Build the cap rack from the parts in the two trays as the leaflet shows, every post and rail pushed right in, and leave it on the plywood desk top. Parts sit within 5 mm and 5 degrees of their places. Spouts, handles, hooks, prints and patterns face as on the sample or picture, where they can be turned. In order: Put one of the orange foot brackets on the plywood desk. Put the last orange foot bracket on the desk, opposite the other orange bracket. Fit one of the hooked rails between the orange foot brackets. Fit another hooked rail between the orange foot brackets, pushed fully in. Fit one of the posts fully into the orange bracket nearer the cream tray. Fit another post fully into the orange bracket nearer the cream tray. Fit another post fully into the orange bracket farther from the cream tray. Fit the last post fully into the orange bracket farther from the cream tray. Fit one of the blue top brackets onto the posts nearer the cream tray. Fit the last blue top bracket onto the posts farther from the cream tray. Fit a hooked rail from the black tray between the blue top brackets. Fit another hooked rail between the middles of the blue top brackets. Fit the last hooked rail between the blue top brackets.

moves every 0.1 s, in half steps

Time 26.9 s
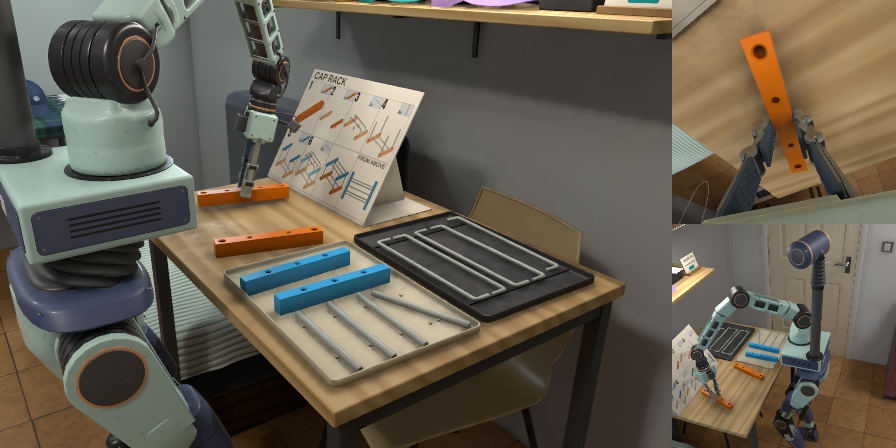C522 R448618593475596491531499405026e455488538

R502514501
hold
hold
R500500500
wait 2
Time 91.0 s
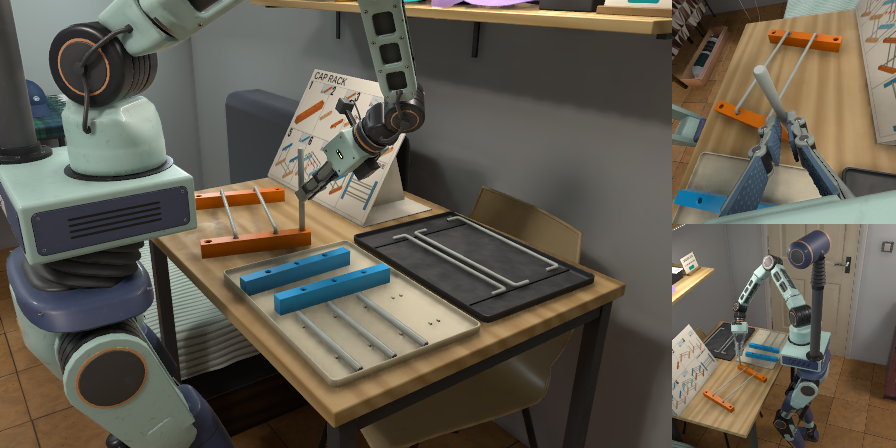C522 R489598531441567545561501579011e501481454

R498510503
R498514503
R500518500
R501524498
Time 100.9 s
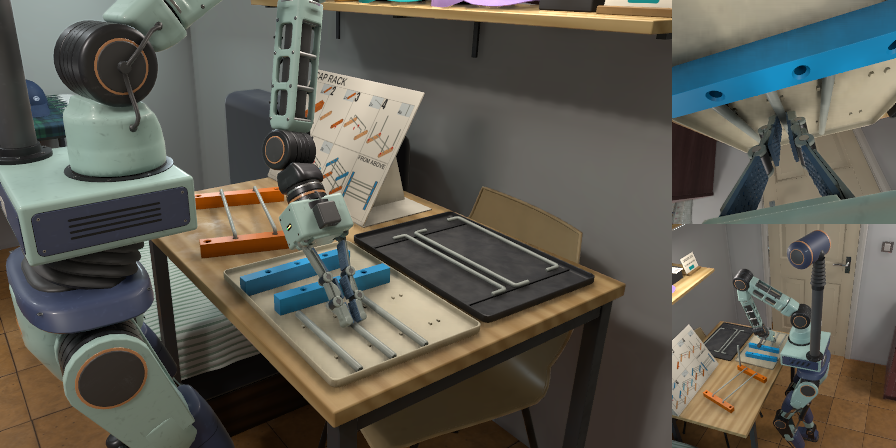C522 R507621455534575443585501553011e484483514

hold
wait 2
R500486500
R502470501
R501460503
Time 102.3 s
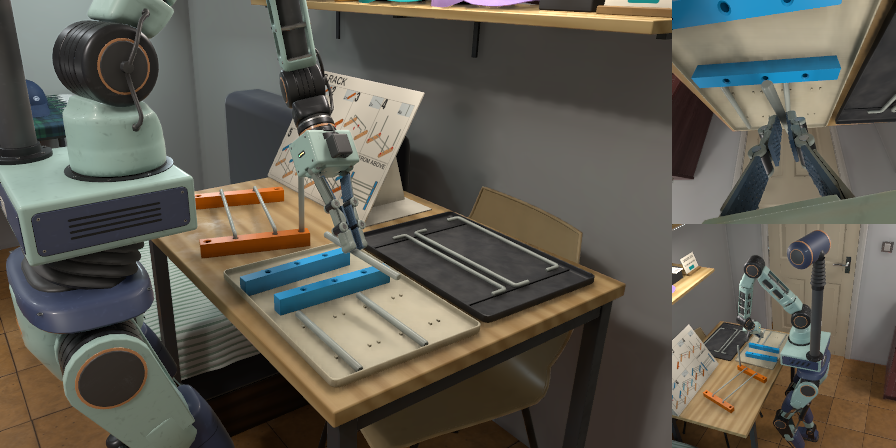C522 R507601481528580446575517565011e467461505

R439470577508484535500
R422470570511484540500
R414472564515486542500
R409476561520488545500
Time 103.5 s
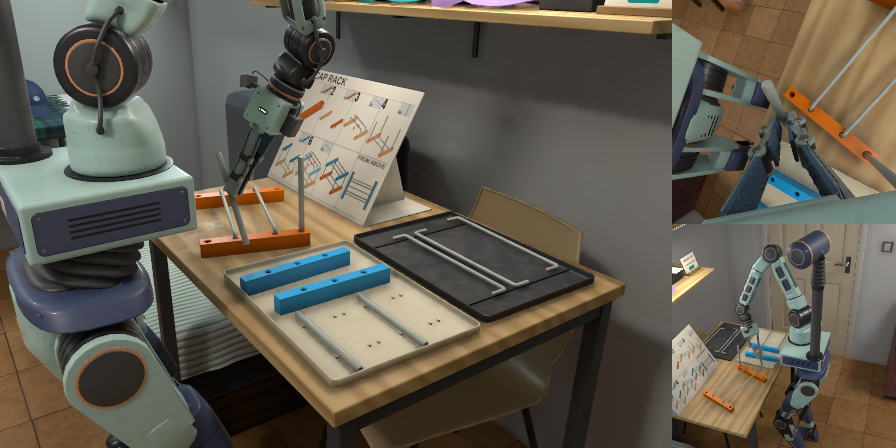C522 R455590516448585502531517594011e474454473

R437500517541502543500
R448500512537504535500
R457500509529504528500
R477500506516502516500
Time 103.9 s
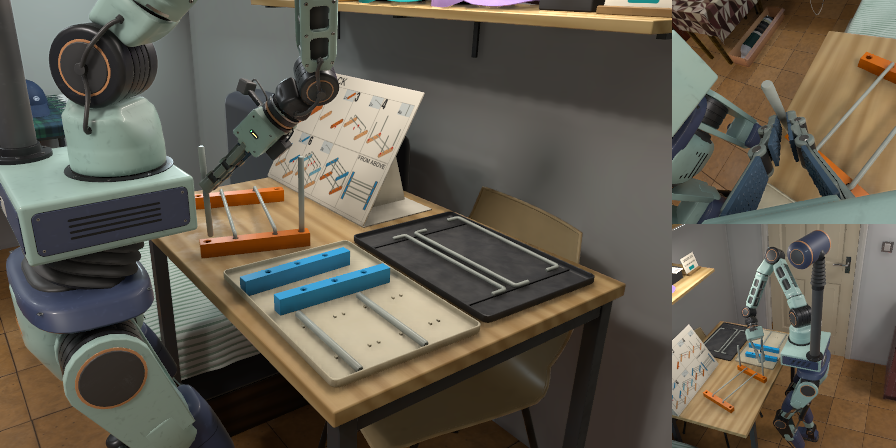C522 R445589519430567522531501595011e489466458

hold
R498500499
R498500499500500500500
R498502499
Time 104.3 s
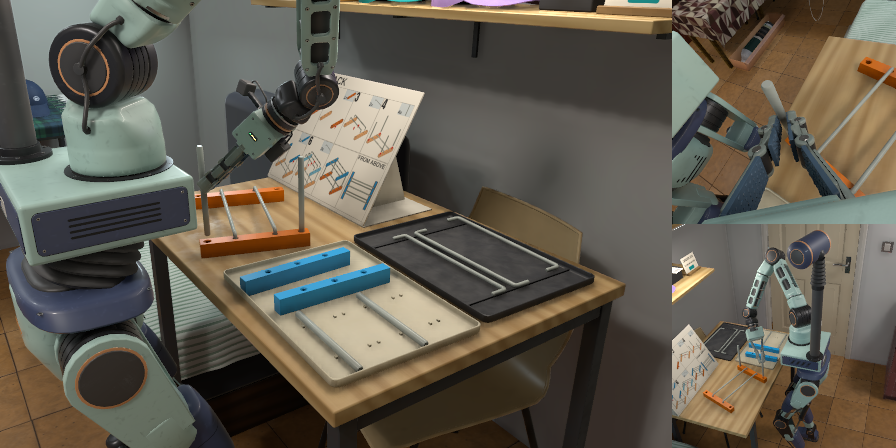C522 R445589519429567523531500595011e490468457

R500510500
R498518499
R500520500
R500518500
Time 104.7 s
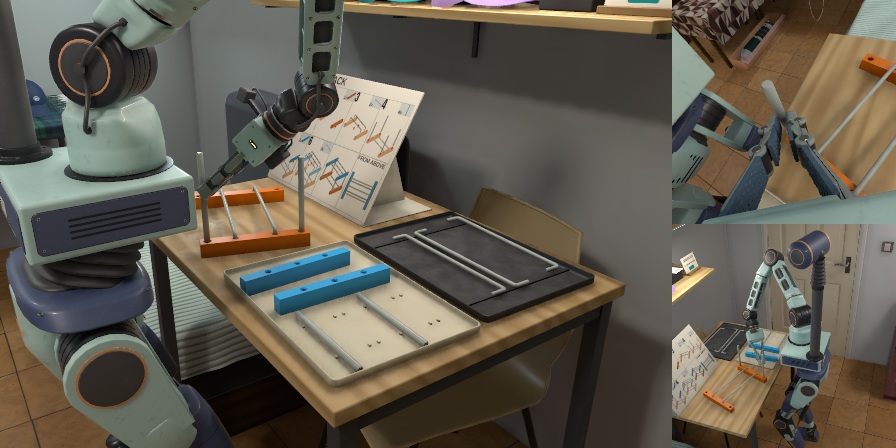C522 R444593519429566523531500595011e493470457

R503516499
R503512499
R502510501
R502508501498500496500
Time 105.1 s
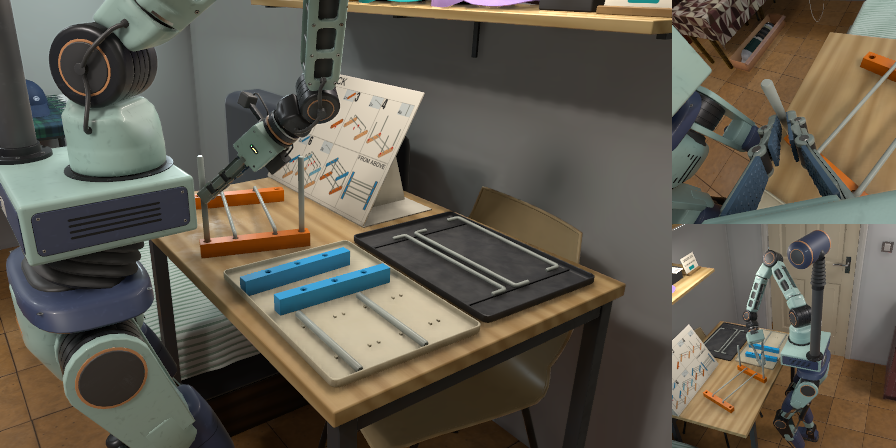C522 R444594519428566523531501595011e495473457

hold
hold
R500500500500500500500
hold
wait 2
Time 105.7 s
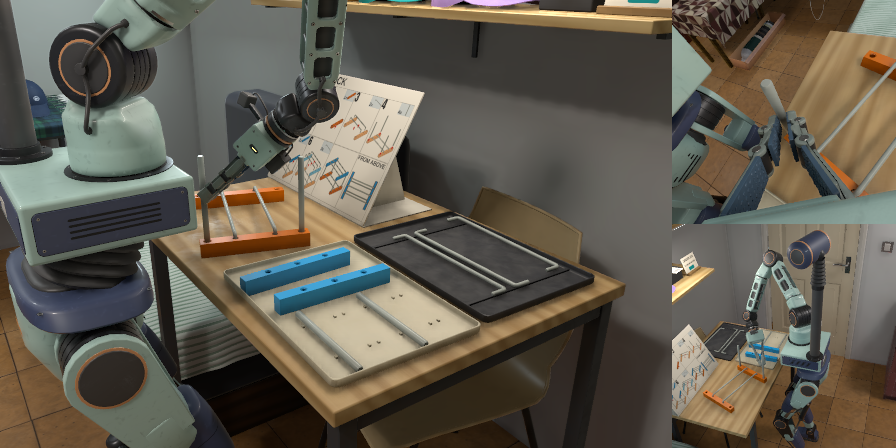C522 R444594519429566523531501595011e495472458

R500500500500500500513
hold
hold
hold
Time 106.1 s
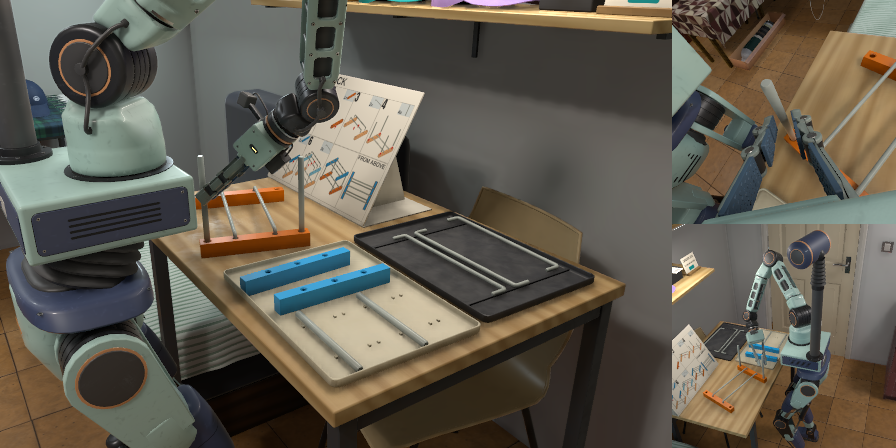C522 R444594519429566523531501595024e495472458

R500498500
R500474500
R500444500
R500422500
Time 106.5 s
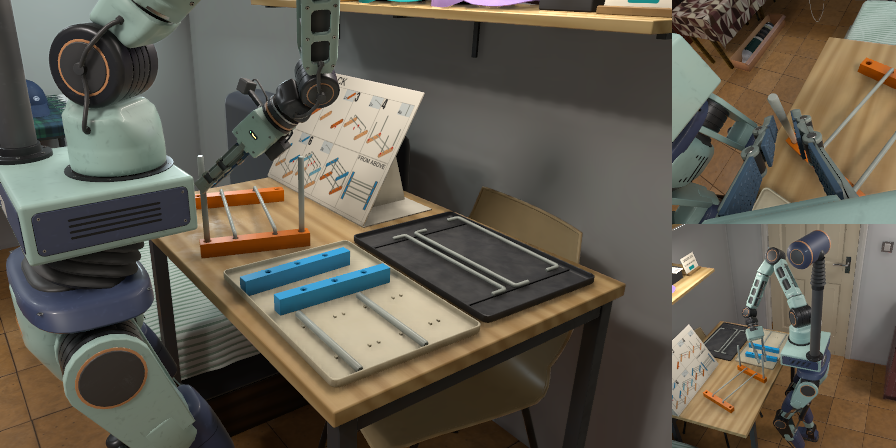C522 R445586519429567523531501595024e490467456

R497410501
R489418502
R481436506
R484462506
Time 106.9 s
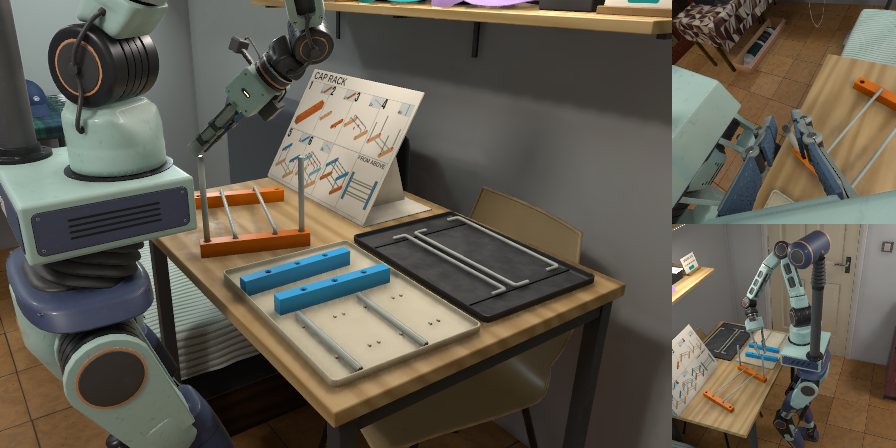C522 R442571520429567522531501595024e474454454

hold
hold
hold
R500502500500500500476
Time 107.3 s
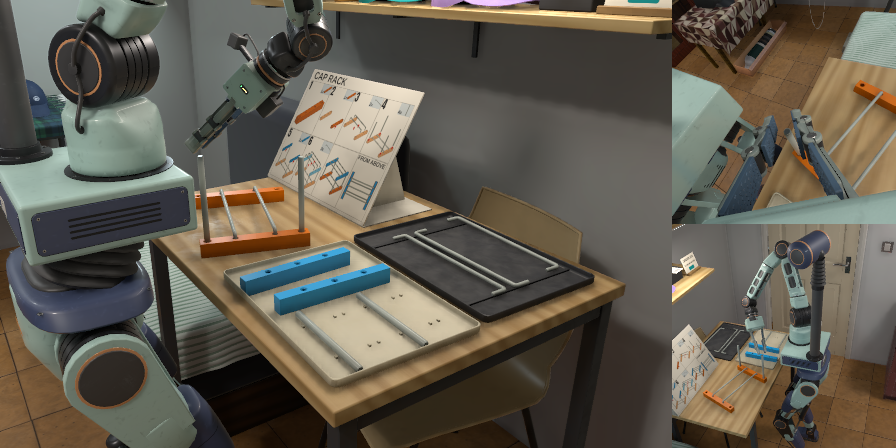C522 R442570520429566522531501595024e473453454

R500504500
R498510499
R497516501
R497518501
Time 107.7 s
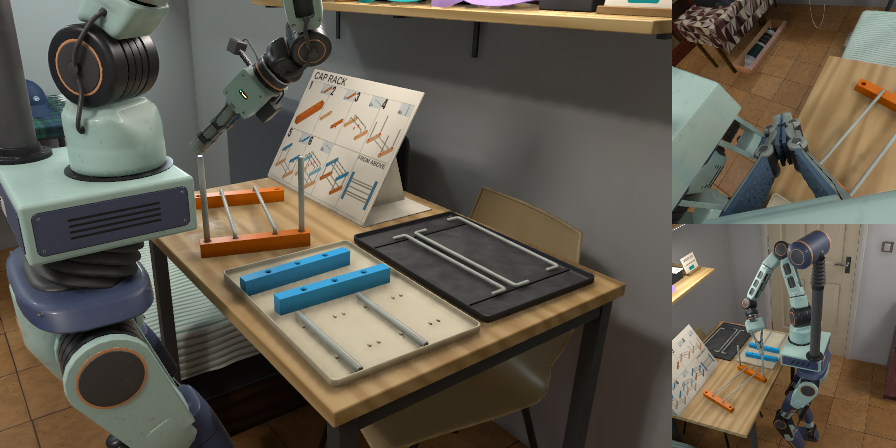C522 R441573520429566522531501595000e475455454

R500518500
R503520499
R504524501499500497500
R506526502499500494500
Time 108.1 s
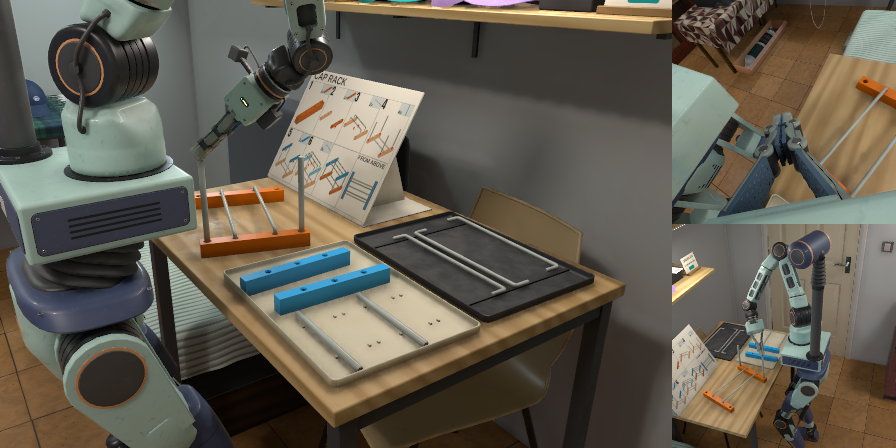C522 R442575520428566522531501595000e478457454

R503524502
R502518501
hold
hold
hold
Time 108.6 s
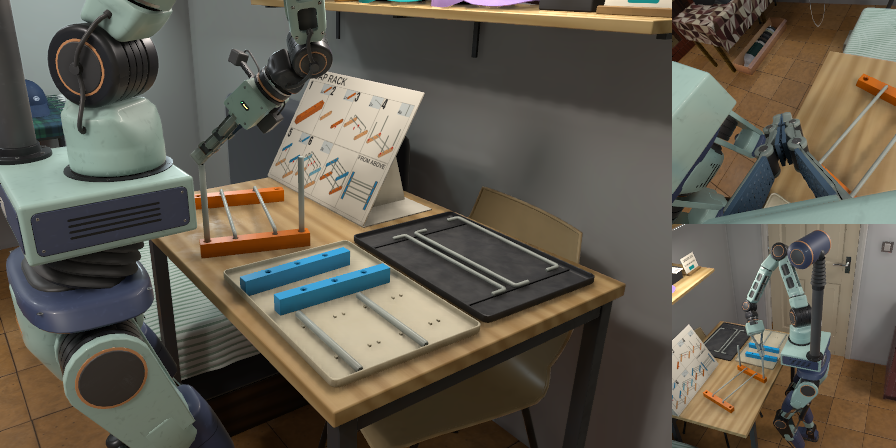C522 R442577520429566522531501595000e480458455

R502500501499500497500
R500486500500500500500
R496470499
R498466499502500501500
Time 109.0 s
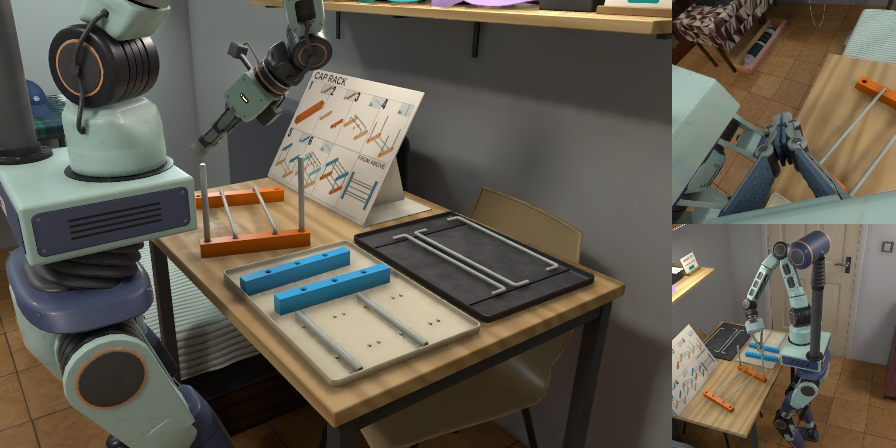C522 R442572519429567522531501595000e476456454

R500478500
hold
R500498500
hold
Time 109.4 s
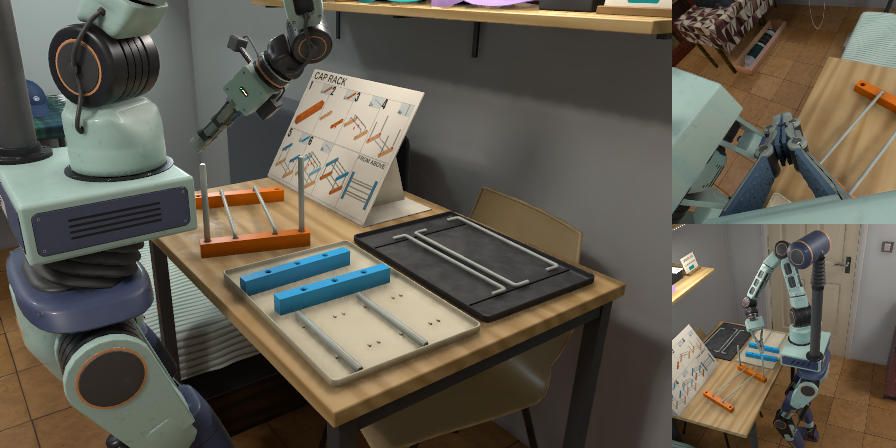C522 R442571519429566523531501595000e473454454

R500500500500500500524
R517508493492502494500
R541520482480504486500
R567532471470504479500
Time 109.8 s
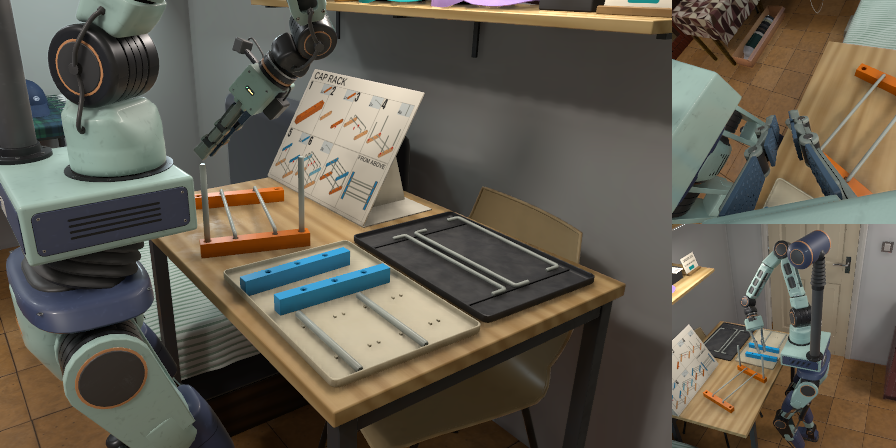C522 R448574517434573517533508594023e472453456

R586540464462506474500
R592542459458508469500
R593542457461510465500
R592542452462510464500
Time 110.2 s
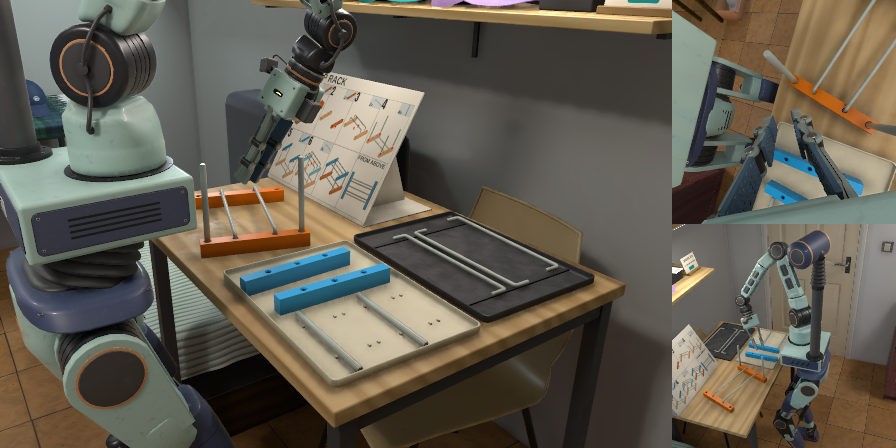C522 R467583508452588498543525587024e470451464

R593544447461512461500
R592544445461512458500
R589544442464512458500
R587544438468514456500
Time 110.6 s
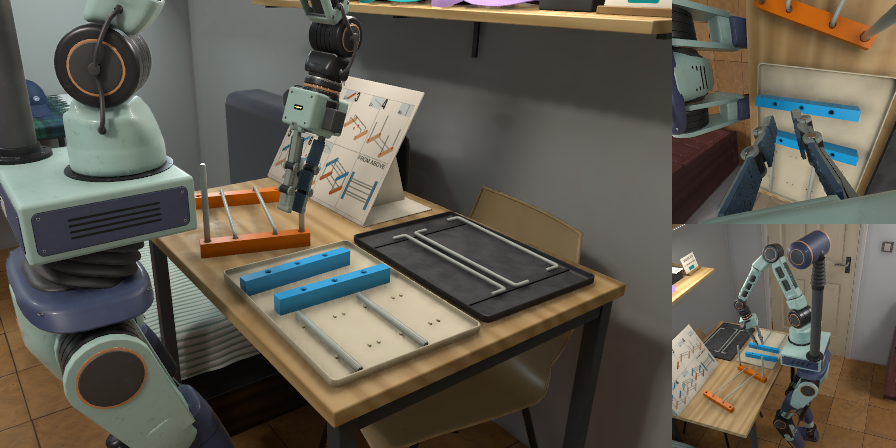C522 R486593496478595476559533574024e471452473

R584544434469514454500
R580542431470512452500
R575540430473512452500
R570538431477510452500
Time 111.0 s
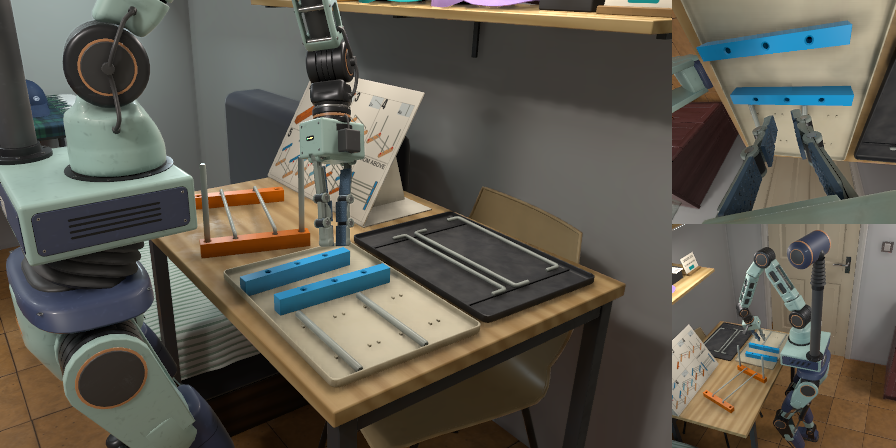C522 R503602481505591458575524561024e474456485

R564536435480508455500
R559534436482508459500
R554530440484508460500
R543526449488506465500
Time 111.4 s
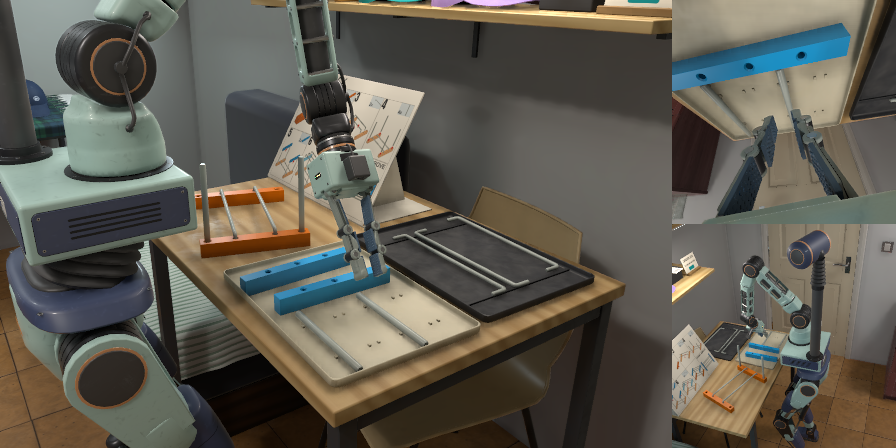C522 R516609468528580446584507554024e476465501

R533520460492502473500
R520512475494502484500
hold
hold
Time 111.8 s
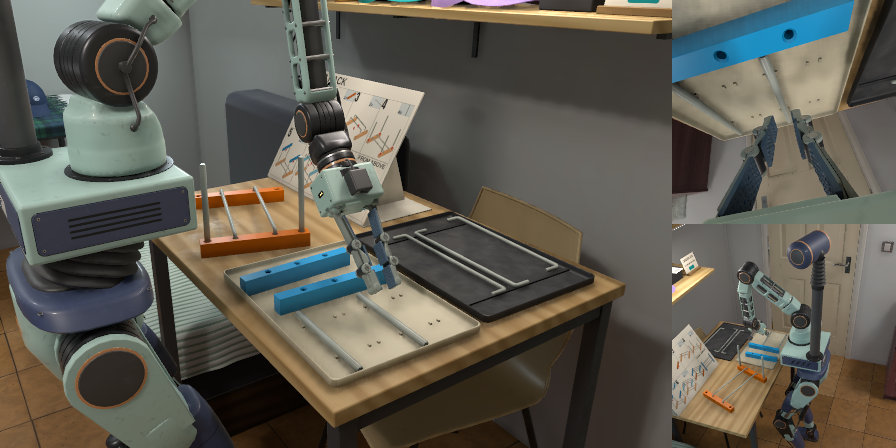C522 R519611463534575443585501553024e478472509

hold
hold
hold
R499518497
R499534497
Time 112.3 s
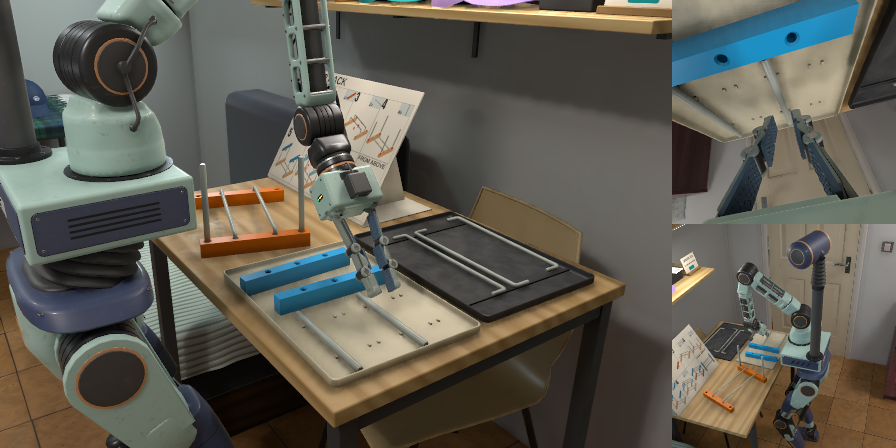C522 R519614463534575443585501553024e479473510

R501540498
R500538500
R500530500
R499522502
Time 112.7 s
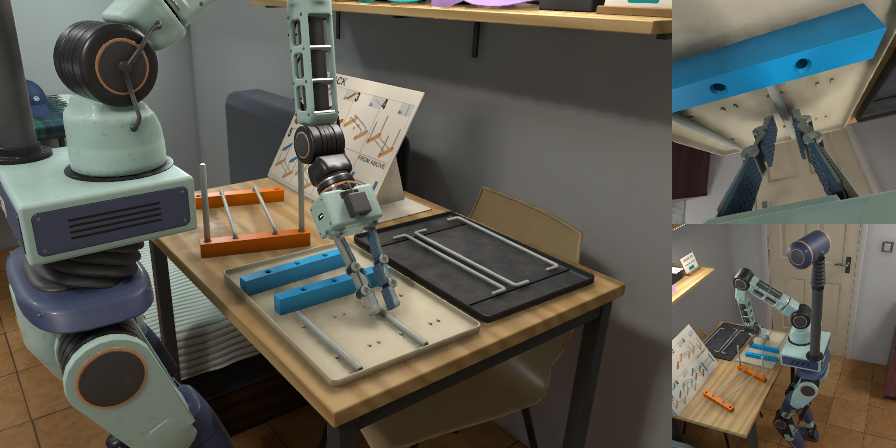C522 R519621463534575443585501553024e483481514

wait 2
R500500500
hold
R501500498500500500476
hold
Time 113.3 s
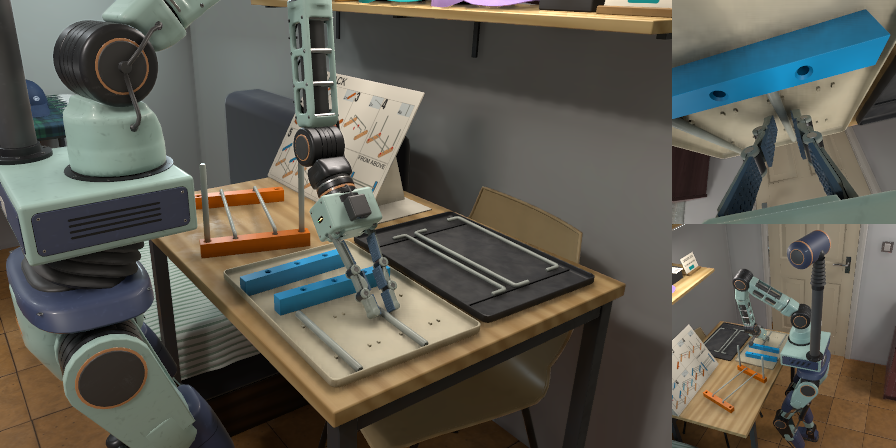C522 R519622463534575443585501553024e483482514

hold
hold
hold
hold
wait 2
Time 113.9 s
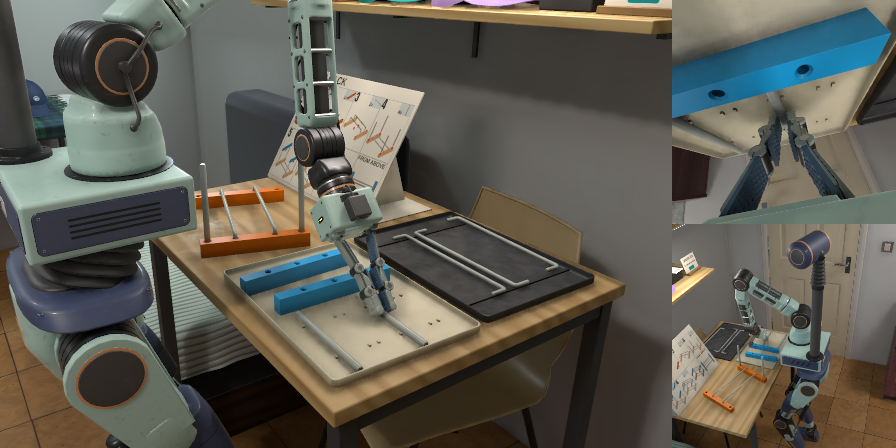C522 R519622463534575443585501553011e483482514

R500486500
R499470502
R499456502
R498450503502500501500
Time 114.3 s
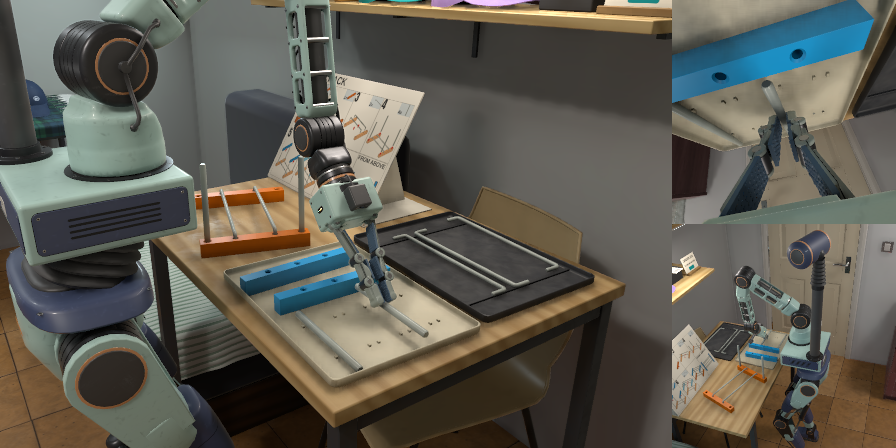C522 R519616463535575444585501553011e480477512

R495448514504498505500
R489450526508498510500
R479450544514498519500
R471450560519498525500
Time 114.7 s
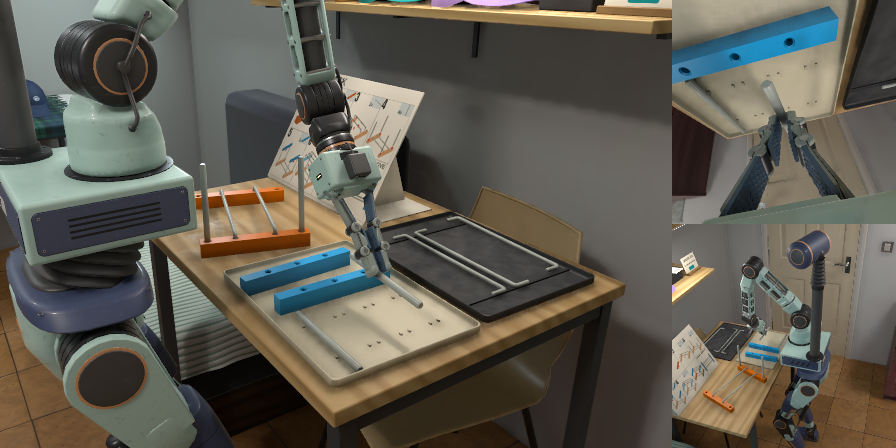C522 R517605469529581449584504554011e473463501

R458450571521498526500
R446450577522498528500
R437454580522496528500
R429458585524496529500
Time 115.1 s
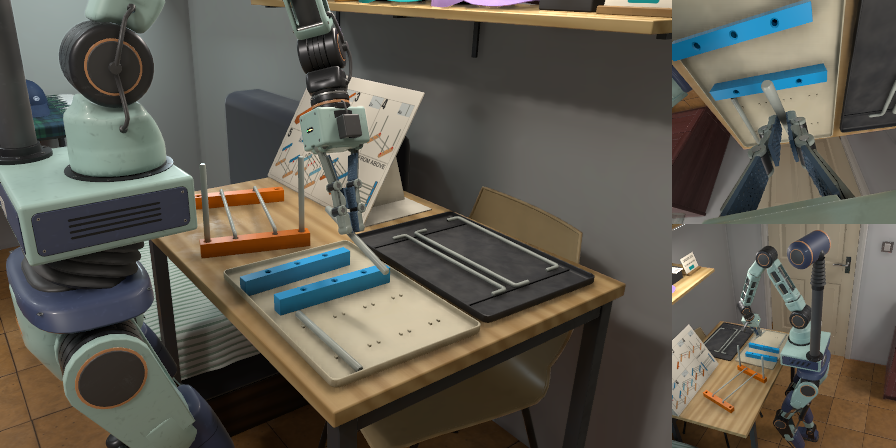C522 R506594485514592463581511558011e464451486

R424462586522496528500
R422466585520496524500
R419470585520496524500
R420474583520498524500
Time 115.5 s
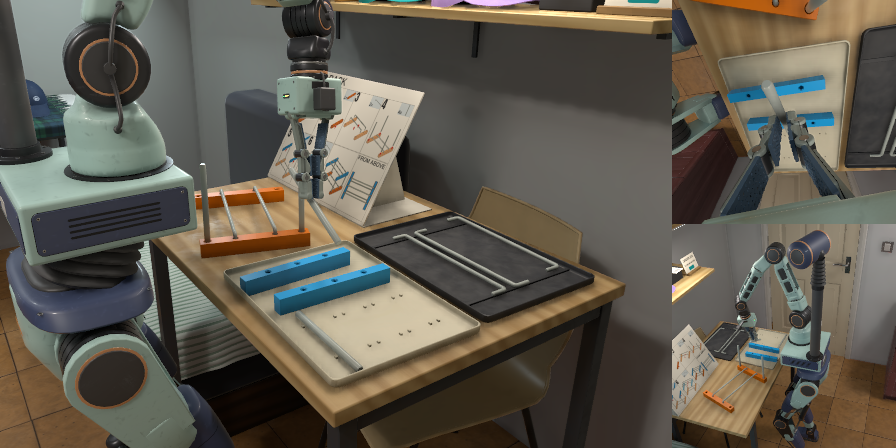C522 R489586503499597477577515562011e456446480

R424478586521498522500
R428480589520498521500
R437482595521496519500
R443486604522496520500
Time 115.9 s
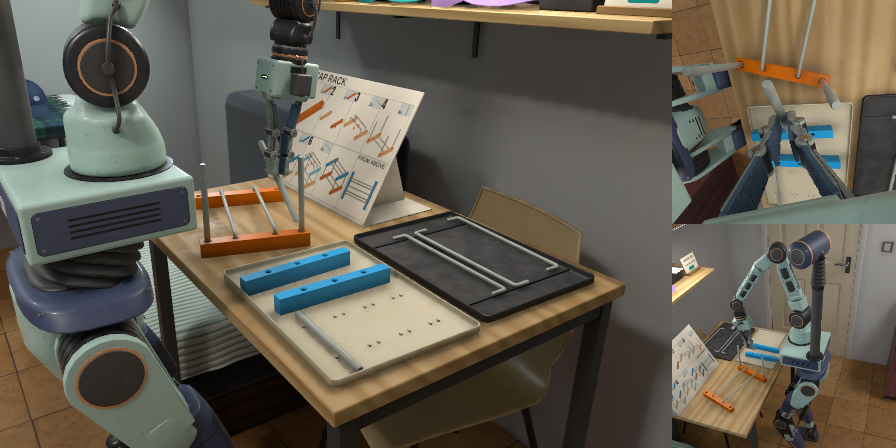C522 R474581522485599491573517566011e454445479

R452490611522498520500
R462492615522498520500
R472496614522496520500
R477502618525496520500
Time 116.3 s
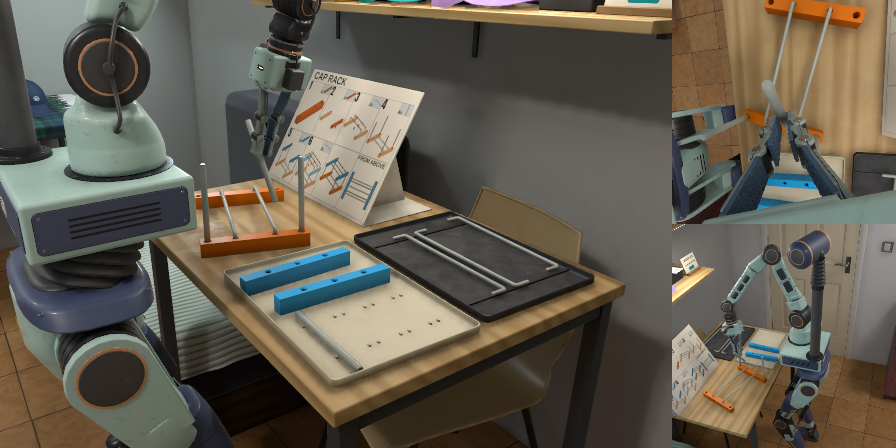C522 R465579545472596506569516571011e462450484

R483508622527498521500
R491510618528498522500
R501516615531498522500
R508524611532498520500
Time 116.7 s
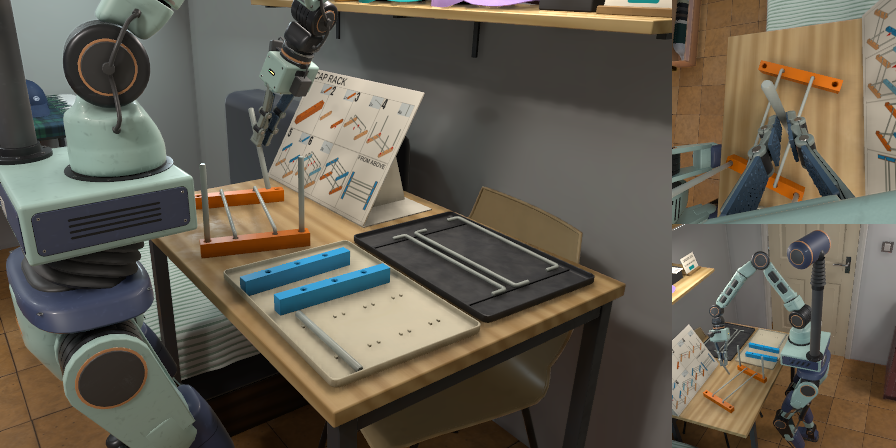C522 R463581571457587523564512576011e478461491

R518532607534498521500
R526536603536500522500
R530534584532500520500
R524528563526500515500
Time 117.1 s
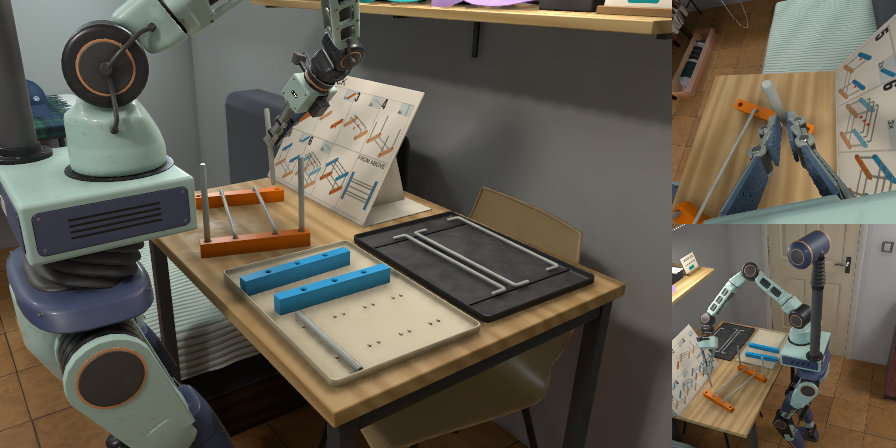C522 R468588592444572541562504579011e496483494

R514516536516502509500
hold
R500502500
hold
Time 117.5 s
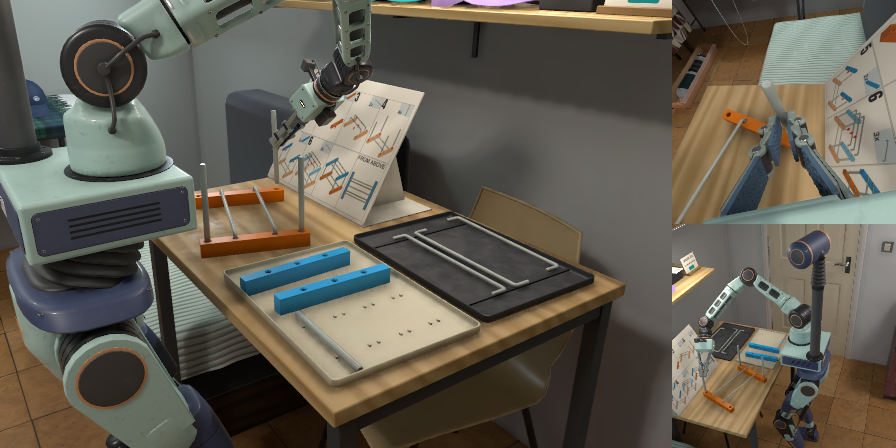C522 R469589597441566546562500578011e500490494

hold
hold
R501510498
R501520498499500502500
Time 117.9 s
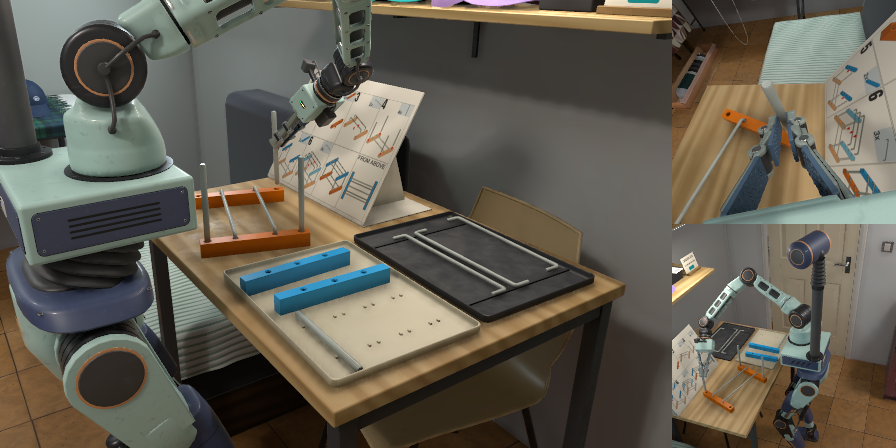C522 R469590596441567546562500578011e501491494

R500522500
R500518500
R500516500498500499500
R501516498
